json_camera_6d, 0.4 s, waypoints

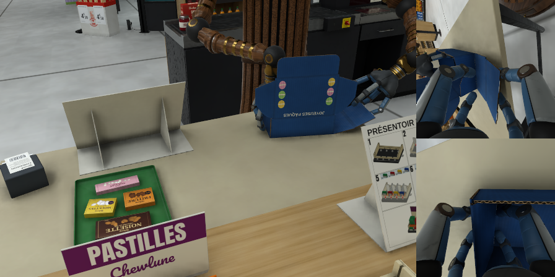R 254 -65 1552, 1 87 49, 75 31 -58, 69, tips 0 -44 179, 43 1 179, 0 44 179, -44 0 179. L 622 -142 1561, -70 64 31, 47 8 88, 70, tips 0 45 179, 45 0 179, 0 -45 179, -45 1 179. Base. Camera 735, -5 -87 -49
{"right": {"position": [0.254, -0.065, 1.552], "rotation": [0.663, -0.370, 0.651, 0.749, 0.315, -0.583], "gripper": 0.069, "thumb": [0.000, -0.044, 0.179], "index": [0.043, 0.001, 0.179], "middle": [0.000, 0.044, 0.179], "ring": [-0.044, 0.000, 0.179]}, "left": {"position": [0.622, -0.142, 1.561], "rotation": [-0.539, -0.763, 0.356, 0.467, 0.081, 0.880], "gripper": 0.070, "thumb": [0.000, 0.045, 0.179], "index": [0.045, 0.000, 0.179], "middle": [0.000, -0.045, 0.179], "ring": [-0.045, 0.001, 0.179]}, "base": [0.000, 0.000, 0.000]}

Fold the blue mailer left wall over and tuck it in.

{"right": {"position": [0.251, -0.052, 1.559], "rotation": [0.665, -0.346, 0.663, 0.747, 0.340, -0.572], "gripper": 0.077, "thumb": [0.000, -0.044, 0.179], "index": [0.038, 0.003, 0.179], "middle": [0.003, 0.052, 0.182], "ring": [-0.045, 0.001, 0.179]}, "left": {"position": [0.573, -0.192, 1.514], "rotation": [-0.558, -0.748, 0.359, 0.482, 0.060, 0.874], "gripper": 0.070, "thumb": [0.000, 0.045, 0.179], "index": [0.045, 0.000, 0.179], "middle": [0.000, -0.045, 0.179], "ring": [-0.045, 0.000, 0.179]}, "base": [0.000, 0.000, 0.000]}
